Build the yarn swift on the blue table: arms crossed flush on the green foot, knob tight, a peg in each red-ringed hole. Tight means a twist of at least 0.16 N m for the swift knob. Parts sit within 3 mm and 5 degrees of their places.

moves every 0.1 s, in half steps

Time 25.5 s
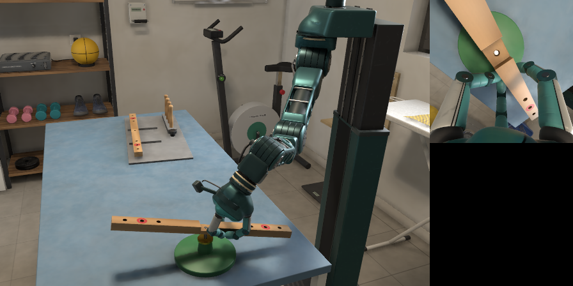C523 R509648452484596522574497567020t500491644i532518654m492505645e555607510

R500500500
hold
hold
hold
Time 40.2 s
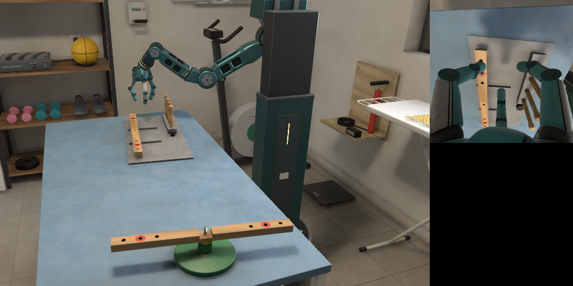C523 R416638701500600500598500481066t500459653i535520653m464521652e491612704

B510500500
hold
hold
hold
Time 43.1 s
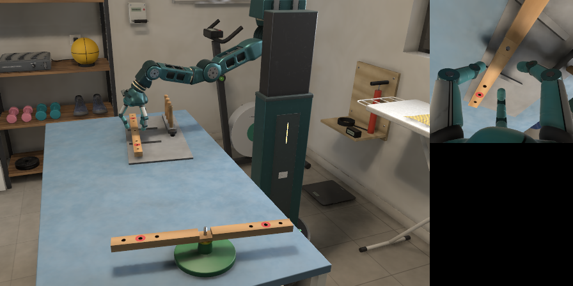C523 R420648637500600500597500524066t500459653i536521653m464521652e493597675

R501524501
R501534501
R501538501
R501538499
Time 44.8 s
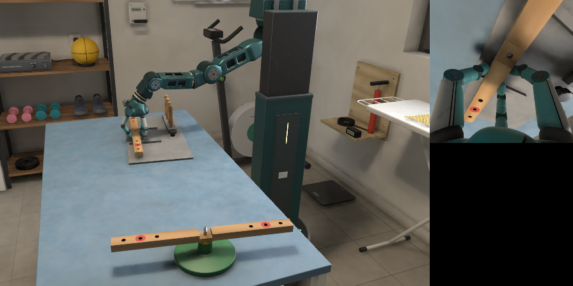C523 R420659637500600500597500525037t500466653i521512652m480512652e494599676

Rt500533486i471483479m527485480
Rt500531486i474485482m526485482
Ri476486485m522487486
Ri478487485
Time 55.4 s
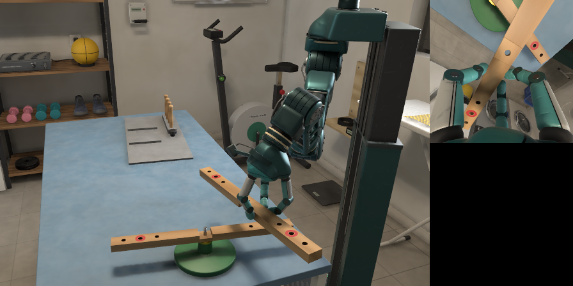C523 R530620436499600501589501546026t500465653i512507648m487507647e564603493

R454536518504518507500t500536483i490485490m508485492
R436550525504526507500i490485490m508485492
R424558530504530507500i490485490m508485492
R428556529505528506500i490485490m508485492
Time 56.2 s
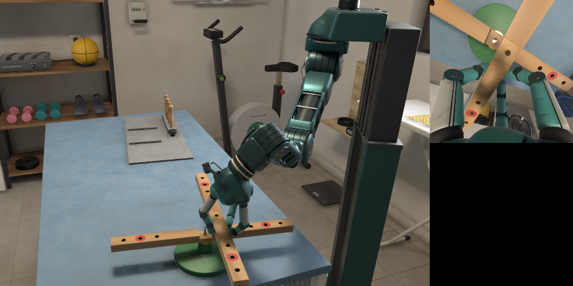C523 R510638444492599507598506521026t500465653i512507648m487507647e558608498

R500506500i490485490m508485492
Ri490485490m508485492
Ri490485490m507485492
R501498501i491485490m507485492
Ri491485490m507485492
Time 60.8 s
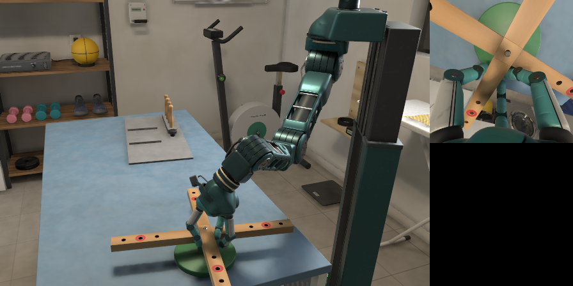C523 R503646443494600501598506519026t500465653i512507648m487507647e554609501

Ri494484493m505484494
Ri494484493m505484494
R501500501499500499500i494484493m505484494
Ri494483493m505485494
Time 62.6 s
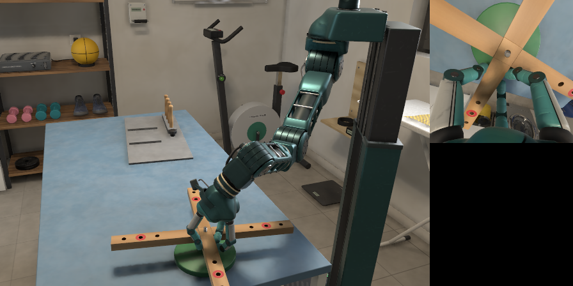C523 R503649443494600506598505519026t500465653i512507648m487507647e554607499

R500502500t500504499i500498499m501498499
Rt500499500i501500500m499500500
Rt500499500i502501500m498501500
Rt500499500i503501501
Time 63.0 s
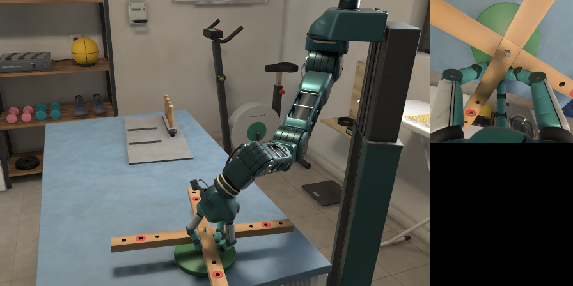C523 R503649443494600506598505519029t500462654i512507648m487508647e554607499

R499498496t500499500i503502501m497502501
R499496490t500495499i513507502m488507502
R499496484t500496499i519511504m486508504
R500498486t500499499i517510503m487507504
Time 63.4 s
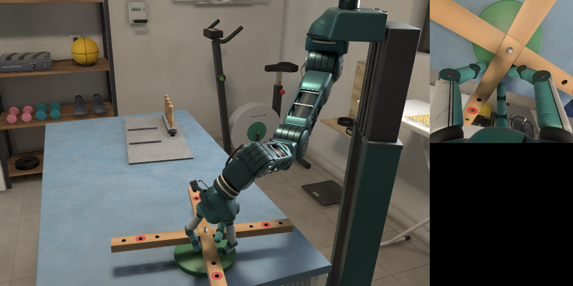C523 R503649441494600507598505519046t500458653i522513650m477513649e554605498

R500498492t500503500i514508503m492505503
Rt500505500i510506502
R499500501t500505500i508504502
Ri506503501m498501500
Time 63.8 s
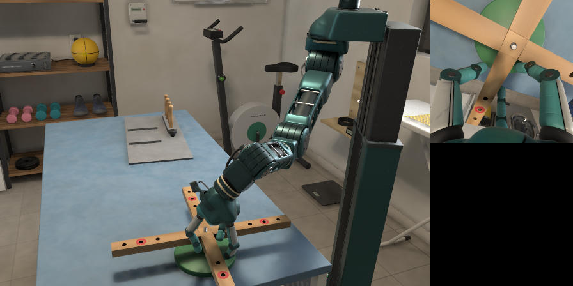C523 R503648439494600506598505519058t500462653i533519652m470518652e554603497

R499496501
R499484501
R498462504i504502501
R497434508497500500500i500500501
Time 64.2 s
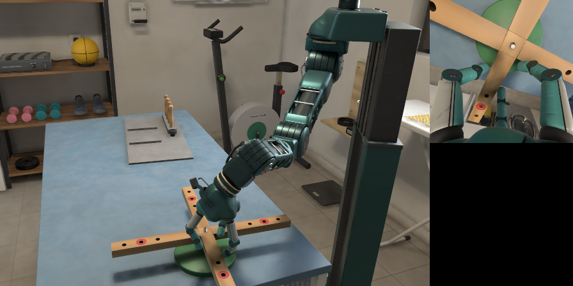C523 R503645440494600506598505519061t500464653i537521653m468518652e554602497

R494430525i496498500
R485460563499504499500i495497499
R479492594500506497500i495497499
R474506610500508497500
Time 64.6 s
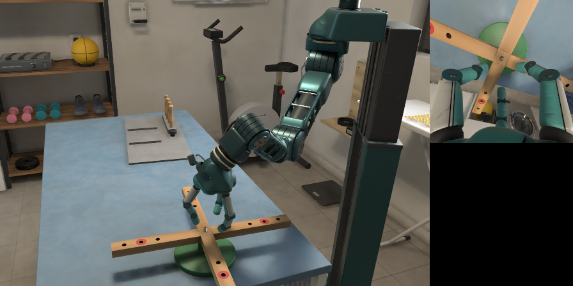C523 R501635451494600505598505517058t500464653i533519653m468518652e551609502

R473506611500510497500
R474506610501510499500
R476506608501510499500
R476508608501512499500
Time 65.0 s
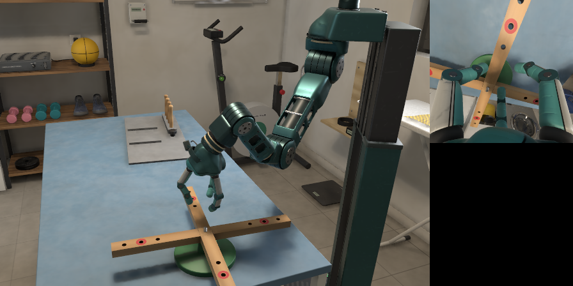C523 R495636475495600504599504510056t500464653i531518653m468518652e548620514

R476506608500514497500
R476506608500514497500
R474506607500514500500
R474506607500516500500
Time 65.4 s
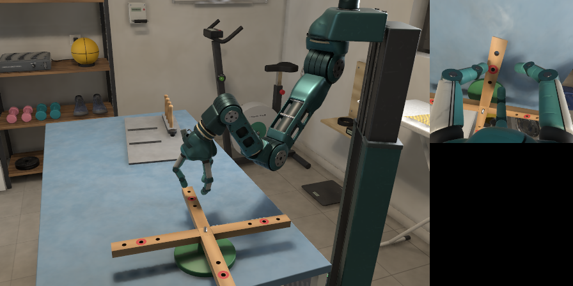C523 R490638498497600504600503500056t500464653i531518653m468518652e545627526

R476504605501516499500
R474504607501516499500
R476506608499518499500
R476506608499518499500
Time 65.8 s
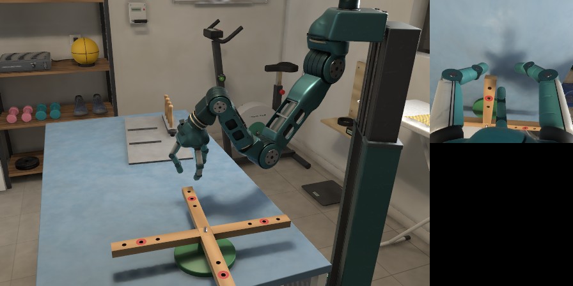C523 R485639521498600503599502487056t500464653i531518653m468518652e541631538

R474504607500518500500
R476504605500518500500
R474504607500520500500
R474504607500520500500
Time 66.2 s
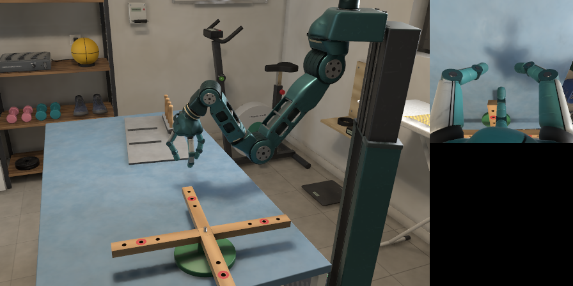C523 R479640544499600502596502474056t500464653i531518653m468518652e538633550

R476506608500518500500
R476506605500518500500
R476504605500518500500
R476504605500516500500
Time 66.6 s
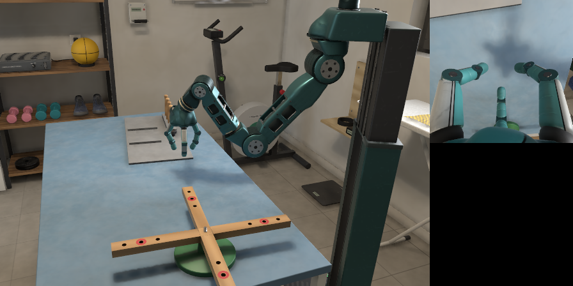C523 R474641567500600502592501461056t500464653i531518653m468518652e535632562

R476504608500516500500
R476504608499516501500
R476504605499516501500
R476506605500514500500
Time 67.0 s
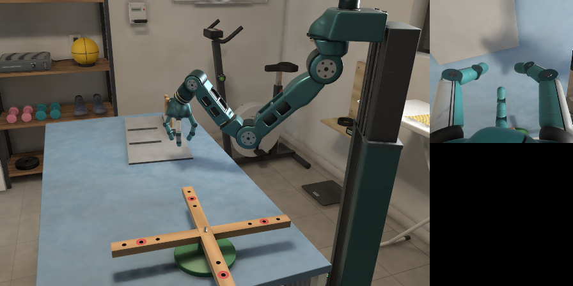C523 R469642590500600500587500450056t500464653i531518653m468518652e532629574

R476504605500512500500
R476504605499512501500
R476504605500512503500
R477504607501510501500
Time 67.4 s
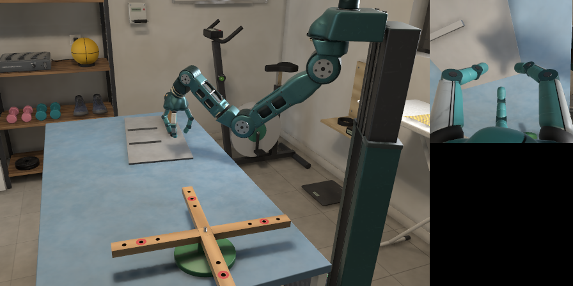C523 R464643613500600499582500442056t500464653i531518653m468518652e529623586

R476504605501510501500
R474504607501508501500
R476504605501506501500
R477504604501506501500
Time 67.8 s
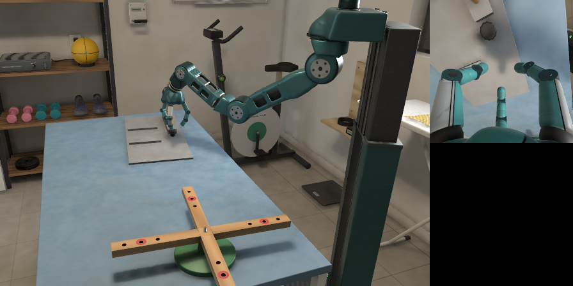C523 R459644636501600499578499438056t500464653i531518653m468518652e526613598

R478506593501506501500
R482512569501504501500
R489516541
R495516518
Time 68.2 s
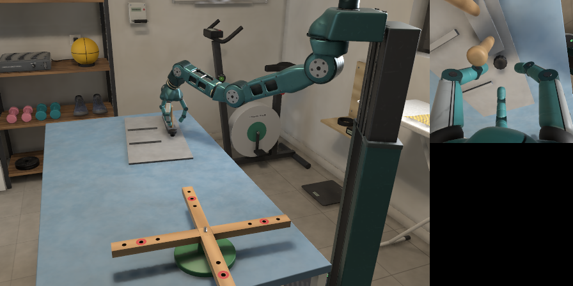C523 R455647651501600499576499435056t500464653i531518653m468518652e523602606

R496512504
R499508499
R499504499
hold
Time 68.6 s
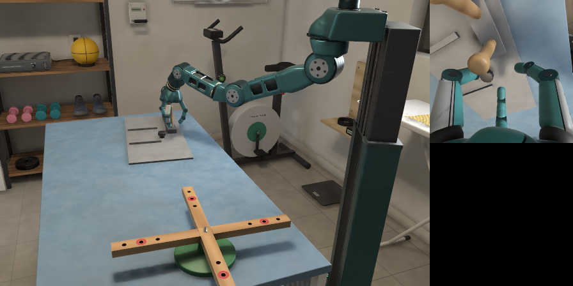C523 R455648652500600500576500435056t500464653i531518653m468518652e524602607

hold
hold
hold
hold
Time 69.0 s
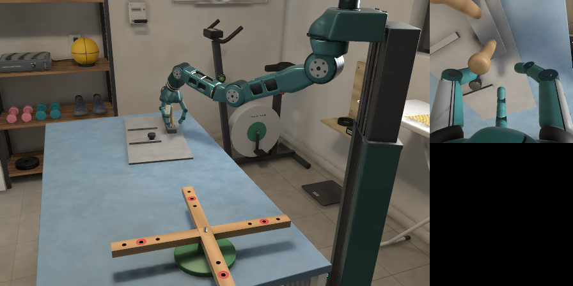C523 R455648652500600500576500435056t500464653i531518653m468518652e524602607

R499500487
R499500470
R499500443500498500500
R497500421
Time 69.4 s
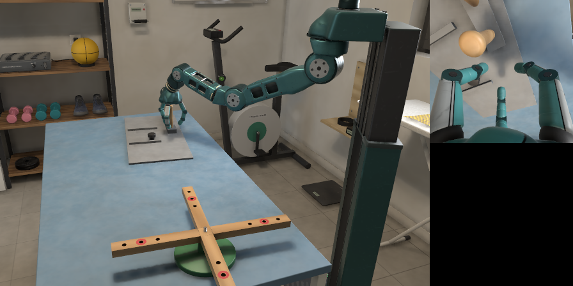C523 R455648646500600500576500436056t500464653i531518653m468518652e524607603

R496500402500496500500
R496500397500494500500
R496502394499494499500
R496502394499494499500
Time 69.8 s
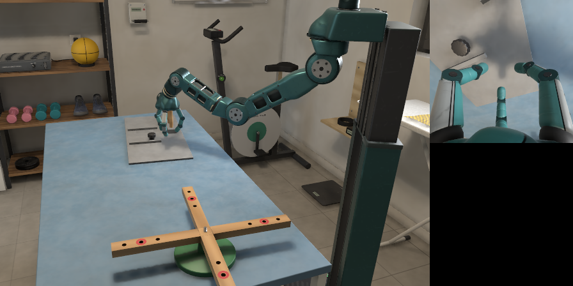C523 R454648624499600500579501438056t500464653i531518653m468518652e525616591

R496500394499494499500
R495500392500492500500
R495500392500492500500
R496500394500492497500
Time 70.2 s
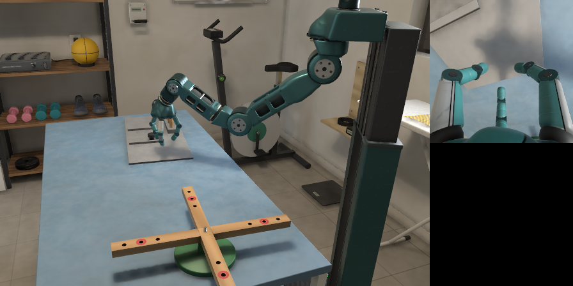C523 R453649601499600500582501443056t500464653i531518653m468518652e525621579

R495500395499492499500
R495500395499492499500
R496500394500492500500
R496500394500490500500
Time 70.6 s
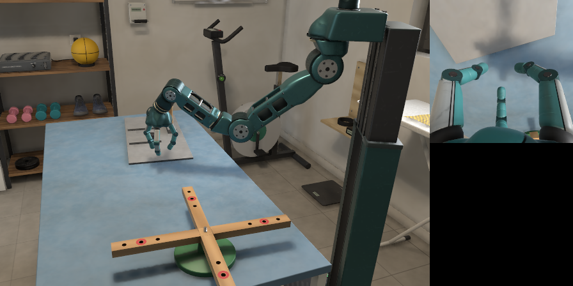C523 R451648578500600500585501448056t500464653i531518653m468518652e525622567

R496500394499490499500
R495500392499492499500
R495500395500492500500
R495500395500492500500
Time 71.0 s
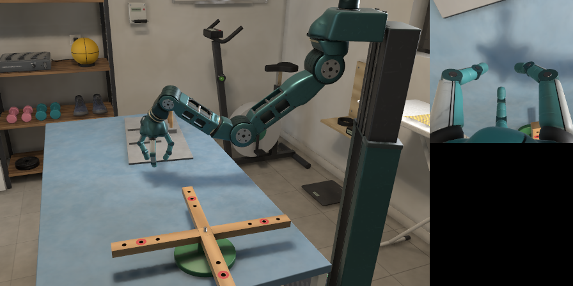C523 R451649556500600500588500453056t500464653i531518653m468518652e524621556

R496500394500492500500
R496500394499492501500
R494498401499492501500
R497500412500494500500
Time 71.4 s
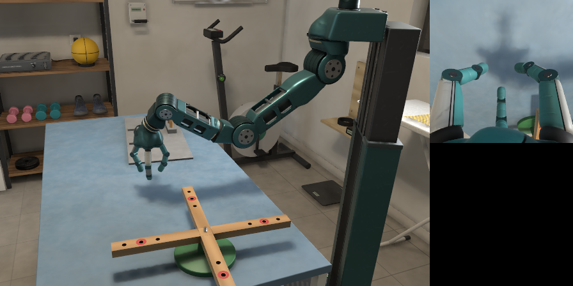C523 R449649533500600500591500459056t500464653i531518653m468518652e524616544

R496500435500496500500
R498500460
R499498482499498501500
hold
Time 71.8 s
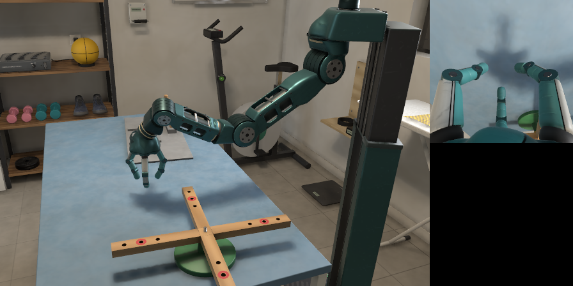C523 R449649523500600501592500461056t500464653i531518653m468518652e523613539

hold
hold
B496500500
B487500500
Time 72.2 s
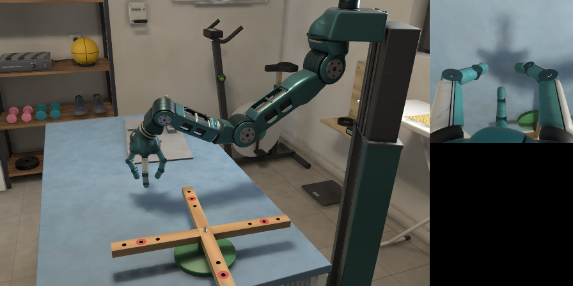C523 R449649523500600500592500461056t500464653i531518653m468518652e524613539

B478500500
R508496500500500500500 B479500501
B489500500
B498500495
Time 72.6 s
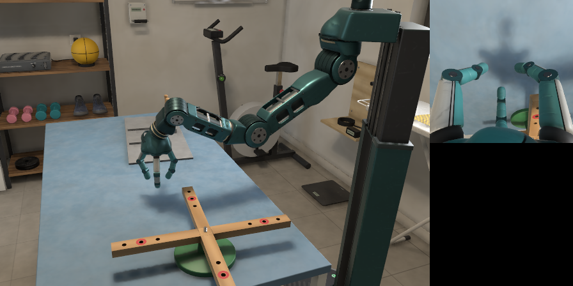C523 R458648522499600500592501461056t500464653i531518653m468518652e531613538

R487508501 B501500486
B501500476
R500498503 B500500466
B500500458
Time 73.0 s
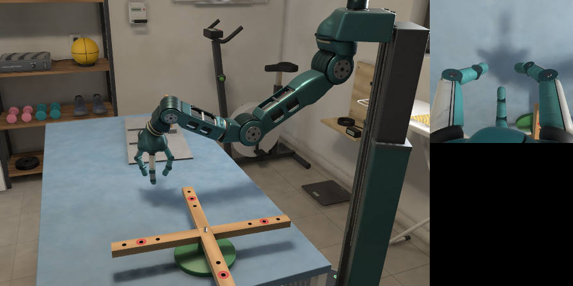C523 R454649532500600500589500455056t500464653i531518653m468518652e529613544

B500500450
B500500443
R496504504 B500500436
B500500431
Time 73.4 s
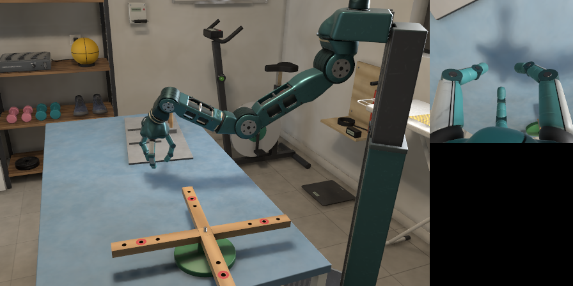C523 R451649560500600500581500441056t500464653i531518653m468518652e527613559

B500500426
B500500423
B500500419
B500500418
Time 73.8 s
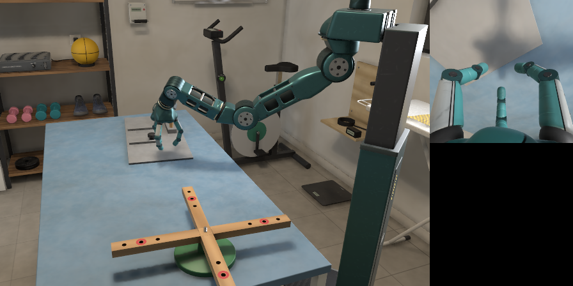C523 R456649598500600500565500424056t500464653i531518653m468518652e529613579

B500500417
B500500418
B500500419
B500500422
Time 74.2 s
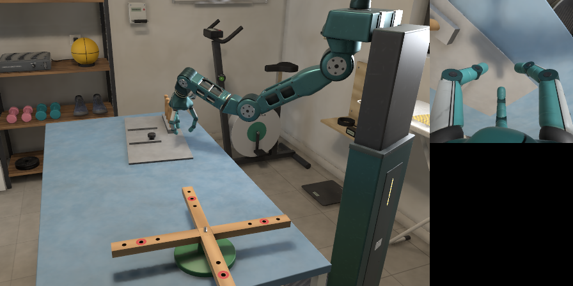C523 R469649636500600500545500411056t500464653i531518653m468518652e536613600

B500500425
B500500430
B500500437
B500500443
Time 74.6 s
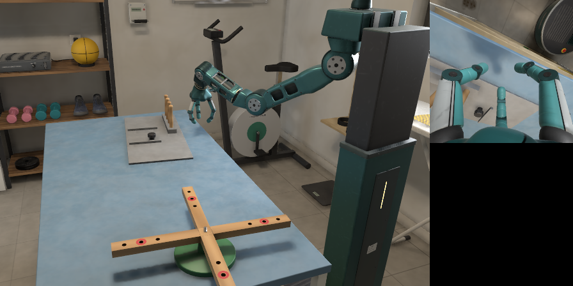C523 R488649665500600500525500403056t500464653i531518653m468518652e546613616

B500500450
R499500499 B500500458
B500500468
B500500476
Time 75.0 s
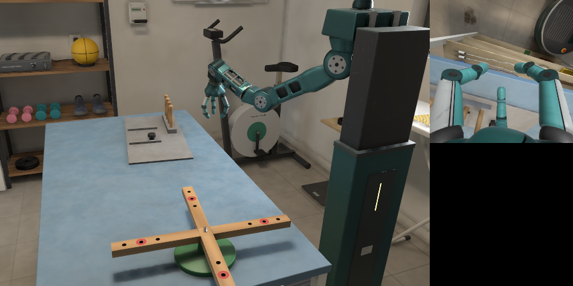C523 R503649681500600500512500401056t500464653i531518653m468518652e553613625

R499500499 B500500486
R497500497 B501500494
B507500500
B517500501
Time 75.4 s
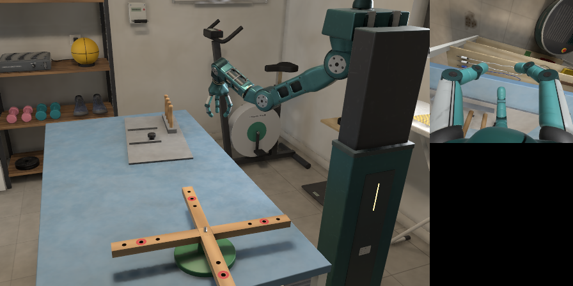C523 R505648684500600500510500400056t500464653i531518653m468518652e554613627

B528500501
B539500500
R498504507 B549500500
B556500501
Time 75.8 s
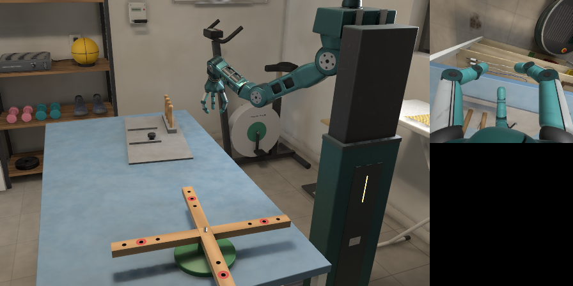C523 R499648699500600500510500400056t500464653i531518653m468518652e549613642

B562500501
B565500501
B567500501
B566500501
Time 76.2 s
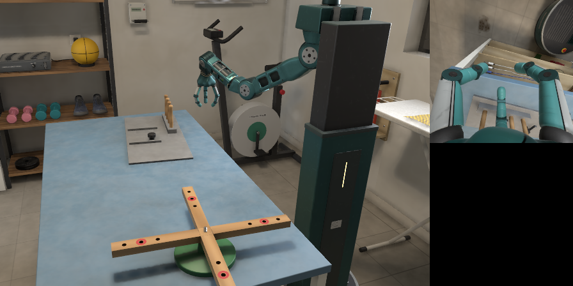C523 R489649724500600500510500400056t500464653i531518653m468518652e539613667

B564500500
B559500500
B553500501
B544500501
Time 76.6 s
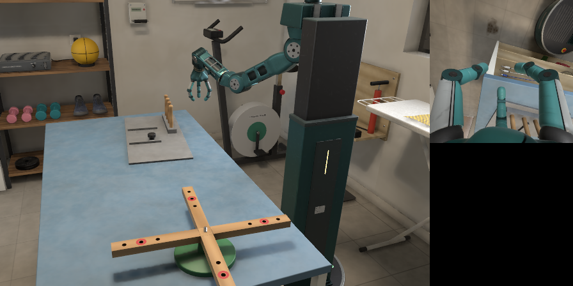C523 R480649749500600500510500401056t500464653i531518653m468518652e530613691

B534500500
B524500500
B513500500
hold
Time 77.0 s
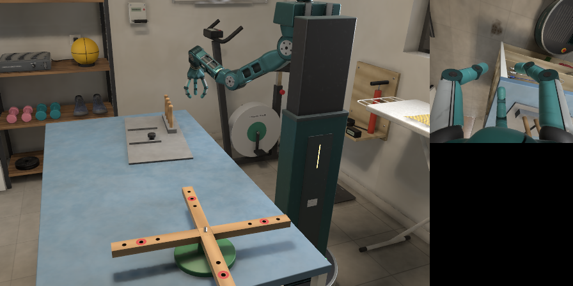C523 R475649759500600500510500401056t500464653i531518653m468518652e525613702

hold
hold
hold
hold
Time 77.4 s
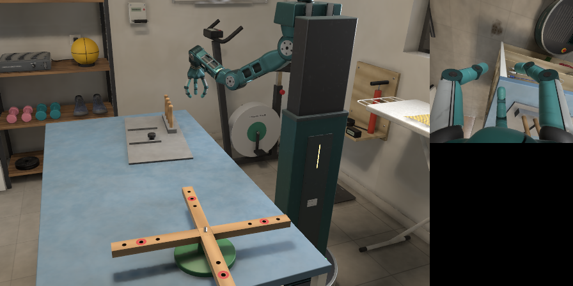C523 R476648758500600500510500401056t500464653i531518653m468518652e526613702

R495494491
R492480474
R484462451500498500500
R478450433500496500500
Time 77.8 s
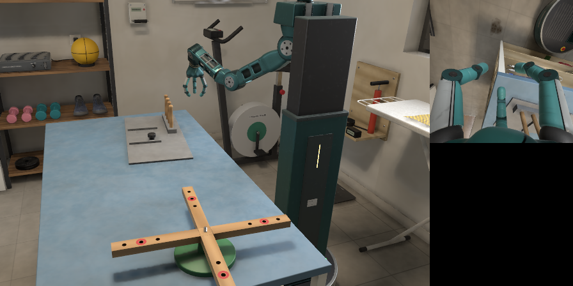C523 R474644753500600500511500401056t500464653i531518653m468518652e524613699

R473444421500496500500
R467444416499496499500
R463446411499494499500
R457452408499494499500
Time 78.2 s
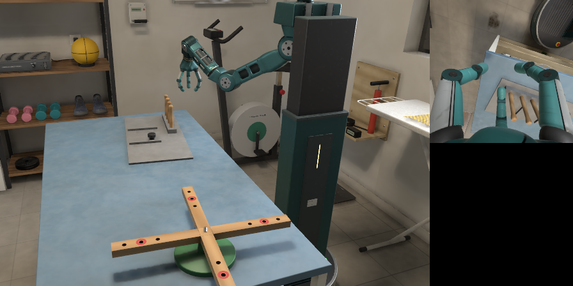C523 R467633735500600500514500401056t500464653i531518653m468518652e518612691

R453464407499494499500
R449476405499494499500
R445486406500492500500
R440494405500492500500
